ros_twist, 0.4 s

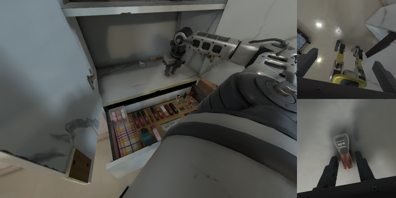R 346 -560 988, 23 -12 -96, -46 -89 0, 34. L 385 165 1270, 0 -2 -100, 9 -100 2, 110. Base. Head -50 45. Camera 92 -62 1314, 45 -54 -71, -77 -64 0

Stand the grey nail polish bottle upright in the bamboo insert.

right_twist: {linear: {x: -0.002, y: 0.000, z: 0.003}, angular: {x: -0.17, y: -0.31, z: 0.00}}
right_gripper: {position: 0.034}
left_twist: {linear: {x: 0.000, y: 0.000, z: 0.000}, angular: {x: 0.00, y: 0.00, z: 0.00}}
left_gripper: {position: 0.110}
cmd_vel: {linear: {x: 0.000, y: 0.000}, angular: {z: 0.000}}
head: {pan: 0.00, tilt: 0.00}
